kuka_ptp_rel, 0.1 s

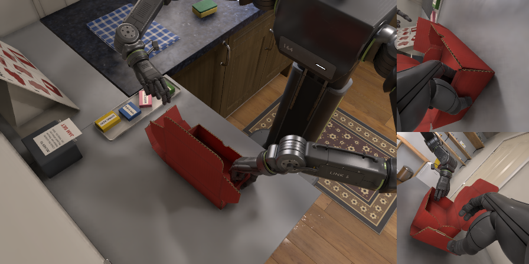R joints 74 68 -81 92 152 -55 -82, 510 -223 131, 11 51 -85, 18 83 52, 46, tips 13 10 104, 20 69 105, 6 69 105, -8 34 55, -18 32 50. L joints 72 48 -85 111 69 -49 -32, 512 97 30, 42 12 -90, -3 99 12, 5, tips 12 -31 103, 19 -49 104, 5 -49 103, -9 -37 47, -19 -35 43. Torso joints 749. Base. Camera 886 275 841, -42 -39 -82, -70 71 2

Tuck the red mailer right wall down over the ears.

R: PTP_REL {A1 -5.19, A2 -1.76, A3 3.74, A4 -4.06, A5 1.00, A6 -2.71, A7 -3.88}
R: GRIP(46.2)
L: PTP_REL {A1 0.07, A2 0.03, A3 0.03, A4 0.04, A5 0.09, A6 -0.06, A7 -0.01}
L: GRIP(0.3)
